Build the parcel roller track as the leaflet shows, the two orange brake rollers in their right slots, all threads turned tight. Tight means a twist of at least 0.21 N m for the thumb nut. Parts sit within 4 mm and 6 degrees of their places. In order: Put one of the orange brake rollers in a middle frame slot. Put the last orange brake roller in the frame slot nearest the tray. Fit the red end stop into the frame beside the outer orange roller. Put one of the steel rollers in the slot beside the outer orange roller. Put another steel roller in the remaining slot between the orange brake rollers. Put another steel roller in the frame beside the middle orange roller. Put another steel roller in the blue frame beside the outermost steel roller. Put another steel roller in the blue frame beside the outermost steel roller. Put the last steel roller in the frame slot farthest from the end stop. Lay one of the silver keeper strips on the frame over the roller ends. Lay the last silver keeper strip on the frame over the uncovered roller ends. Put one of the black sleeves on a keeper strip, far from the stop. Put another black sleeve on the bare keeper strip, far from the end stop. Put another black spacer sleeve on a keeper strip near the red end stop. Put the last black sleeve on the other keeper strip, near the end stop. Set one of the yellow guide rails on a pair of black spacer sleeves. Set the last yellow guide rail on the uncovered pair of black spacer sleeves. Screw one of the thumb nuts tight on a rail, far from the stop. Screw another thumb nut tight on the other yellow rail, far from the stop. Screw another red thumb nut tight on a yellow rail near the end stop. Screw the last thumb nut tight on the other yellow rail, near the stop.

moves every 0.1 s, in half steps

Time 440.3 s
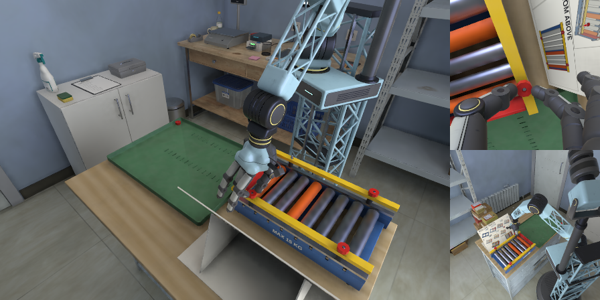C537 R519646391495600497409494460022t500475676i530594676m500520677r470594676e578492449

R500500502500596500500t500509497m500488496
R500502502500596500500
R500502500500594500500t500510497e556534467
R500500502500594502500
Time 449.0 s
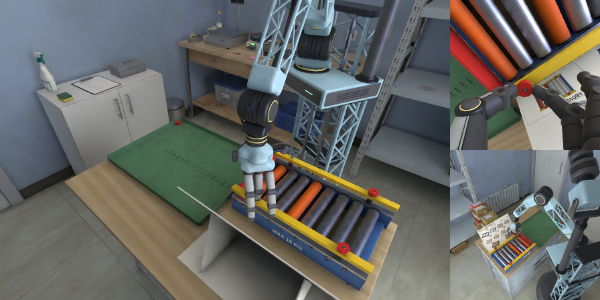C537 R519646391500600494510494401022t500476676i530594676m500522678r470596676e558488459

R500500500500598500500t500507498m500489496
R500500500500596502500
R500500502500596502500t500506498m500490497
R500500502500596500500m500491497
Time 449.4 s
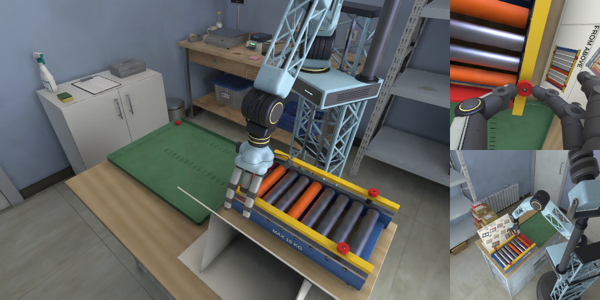C537 R519646391496600495440494420022t500476676i530594676m500521678r470595676e572490452

R498502500500596500500e562520466
R498502500500596502500t500505498i500503499m500494498r500502499
R500500500500594502500i500506497r500505498
R500500502498594500500i500508496r500507496
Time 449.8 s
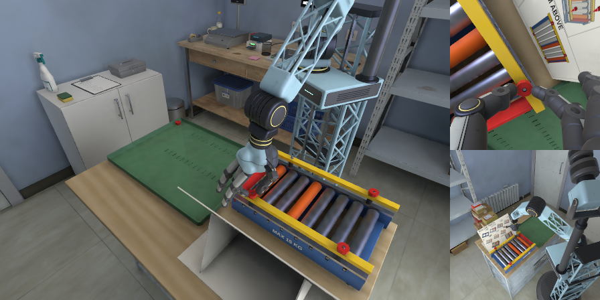C537 R519646391494600499404494472022t500475676i530596676m500521677r470596676e584495445

R498502501498596500500i500507496r500508496e553534470
R498502500500596500500i500507496r500507496
R498500500500594502500i500506497m500496499r500506497
R498500500500592502500i500505497m500495499r500505497
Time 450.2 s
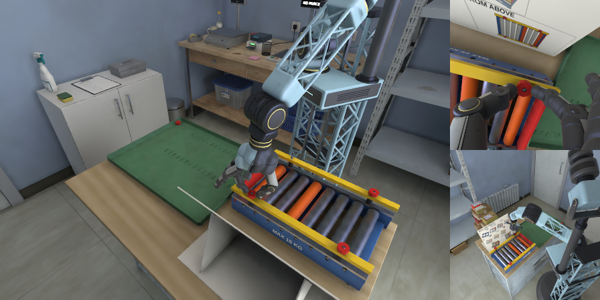C537 R519646391495600502414494551022t500475676i530606671m500520677r470605671e595502439

R498502500500590500500i500504498r500504498
R498502500500590500500i500503498r500503498
R498502501498592500500t500506499r500502499e531538477
R498502501498592500500
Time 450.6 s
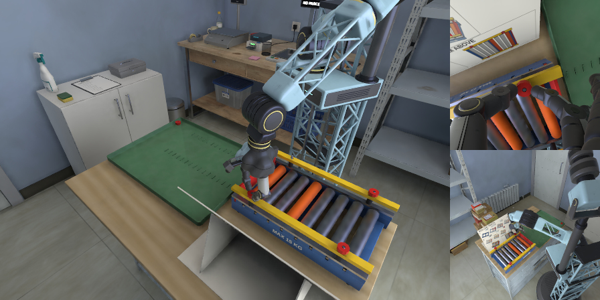C537 R519646391497600505467495594021t500476675i530610668m500520677r470609668e602509434

R498502501500592500500
R498502501500590500500
R498502501498590500500i500499501r500498501e519534482
R498502501498574500500i500497502r500497502
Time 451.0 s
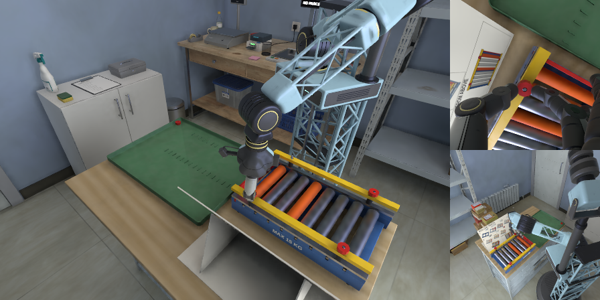C537 R519646391500600505527495596021t500476676i530610668m500521678r470610668e607516431

R500504502500538500500i500495503m500493498r500495503
Rt500503499i500495503m500495499
Ri500498501m500496499r500498501
Rt500502499i500502499m500497499r500502499
Rt500501500i500502499m500498500r500502499
Rt500501500i500501500m500499500r500501500
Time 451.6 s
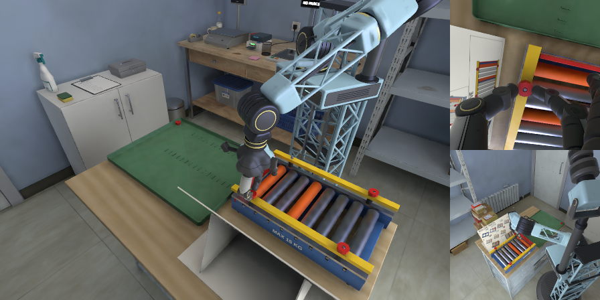C537 R518646391501600504551496586022t500477676i530607670m500522678r470607670e608518430

Rt500499500i500499501m500501500r500499501
Rr500498501
Rt500499500m500501500
Rt500498500m500501500
R500502502t500495500m500505500
Rt500494500i500509494m500506500r500510494
Rt500494500i500513491r500514490
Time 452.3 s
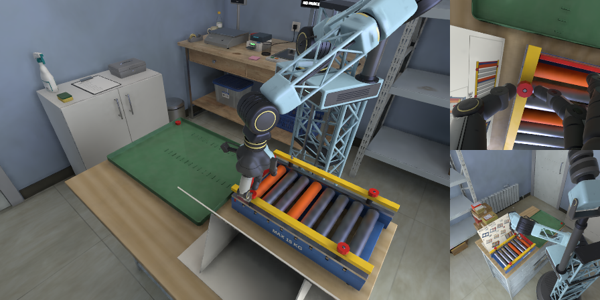C537 R518646391501600504550496586031t500472676i530608670m500526678r470608670e608518430

Rt500498500i500513491m500502500r500513490
R500498500500482500500i500510492r500508493
R500496500500446500500i500506495m500499500r500510491
R500496500502418500500i500504496
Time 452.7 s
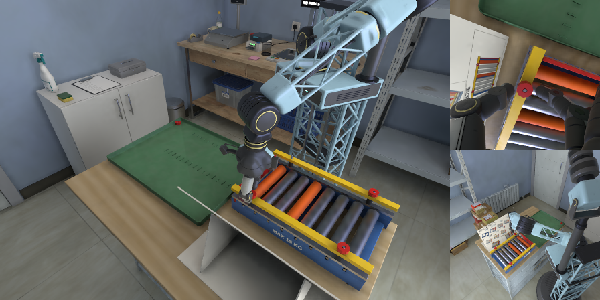C537 R518646391501600505533496594035t500470676i530622660m500528678r470618663e606516431

R500496502502410500500r500509492e484472515
R502498500502408500500i500502498r500505496
R502498500500408500500i500505496r500505496
R500498500500408500500r500501498e474466520
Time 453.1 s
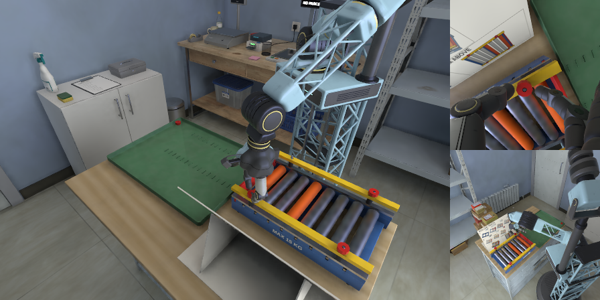C537 R519646391497600505465495593034t500470676i530622659m500527678r470624657e602509435

R500500502502408500500i500503497
R502500500502408500500r500502498
R501498502502410500500r500503497
R500498502500410500500r500503497
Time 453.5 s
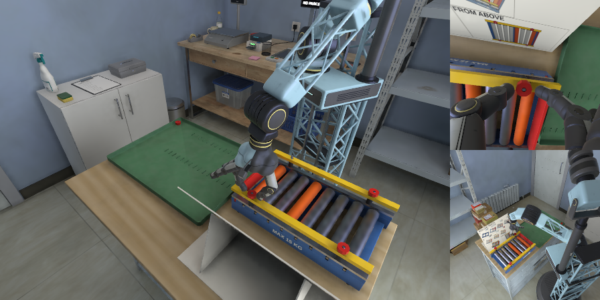C537 R518646391494600503413493549034t500470676i530625657m500527678r470621660e595502440

R500500500500408500500r500505496e459470525
R500500502502408500500r500503497
R501502504502406500500
R500502502500414498500t500502500m500498500r500503497
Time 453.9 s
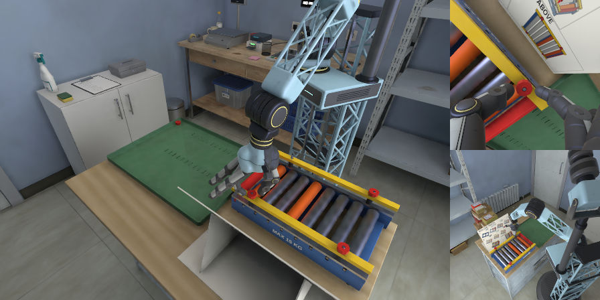C537 R519646391493600500401493489034t500470676i530625657m500527678r470621660e585495445

R498502501500450498500t500505500m500495500
R500500500
R504500499500500500500t500505500m500495500
Rt500501500m500499500
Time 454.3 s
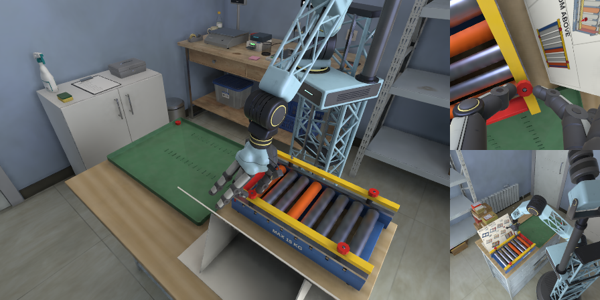C537 R519646391494600498409494458025t500474676i530625657m500523678r470620661e581493447

R498500501t500507498i500497503m500489497r500503497
Rt500514495i500493506m500478491r500499501
Rt500519493i500493506m500473488r500495504
Rt500517494i500492506m500477490r500493505
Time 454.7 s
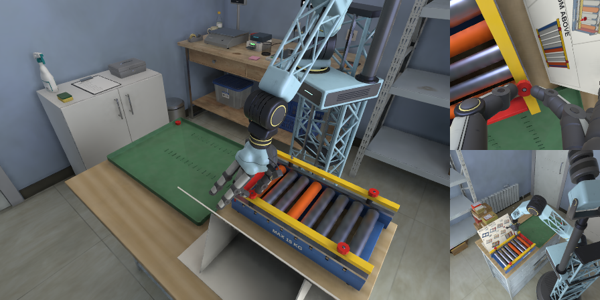C537 R519646391494600498409494459019t500476675i530620661m500519677r470618663e581493447

Rt500514495i500492506m500483493r500493505
Rt500510497i500492506m500490497r500494504
Ri500492505m500488496r500493505
Rt500510497i500492505r500493505
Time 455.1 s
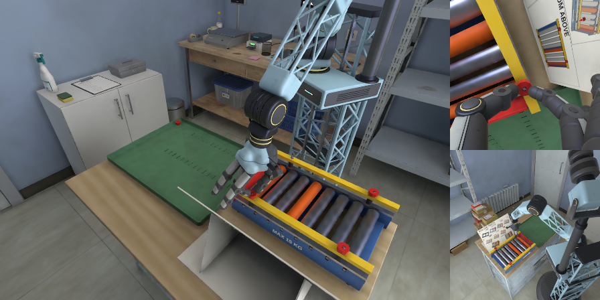C537 R519645391494600498409493459014t500478675i530610668m500515676r470610669e581493448

R498504501500508500500t500508497i500492505m500490497r500494504
R498506501500542500500i500492505m500492497r500498501
R500506502500578500500t500506498i500493504m500494498e547526471
R500506500500592500500t500506498m500495498r500499500
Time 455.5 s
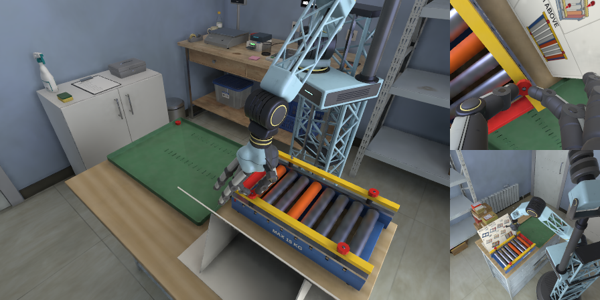C537 R519645391494600499403493479014t500477675i530602673m500515676r470604672e586495445

R498506500498594500500r500497501
R498506501498596500500i500498501m500495499r500496502e547538471
R498506501500596500500r500495502
R498504500500590500500t500504499i500501499m500499501r500498501
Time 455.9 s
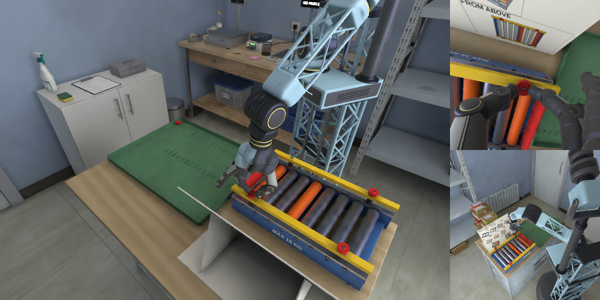C537 R519646391495600503417494555015t500477675i530598675m500515676r470601674e596503439

R498504500500558500500i500505497m500499500r500502498
R500506502500522500500t500503499i500507496r500506496
Ri500507496r500507496
R500506502500502500500
